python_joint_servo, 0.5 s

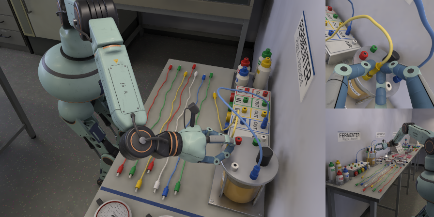R joints 47 61 59 -93 -74 141, 630 -364 212, 82 49 -29, 54 -83 10, 6, tips 0 -17 146, 6 6 142, -5 6 143. Torso joints 289. Base. Camera 602 -827 756, -23 69 -69, 95 31 -1
arm.servo_j([0.826, 1.067, 1.035, -1.631, -1.288, 2.468])
arm.gripper.move(0.006)
arm.move_thumb(0.000, -0.017, 0.146)
arm.move_index(0.006, 0.006, 0.142)
arm.move_middle(-0.005, 0.006, 0.143)
torso.move(0.289)
base.move(0.000, 0.000, 0.000)

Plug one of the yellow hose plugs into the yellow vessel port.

arm.servo_j([0.824, 1.083, 1.025, -1.631, -1.284, 2.469])
arm.gripper.move(0.031)
arm.move_thumb(0.000, 0.016, 0.123)
arm.move_index(-0.024, -0.013, 0.112)
arm.move_middle(0.025, -0.015, 0.111)
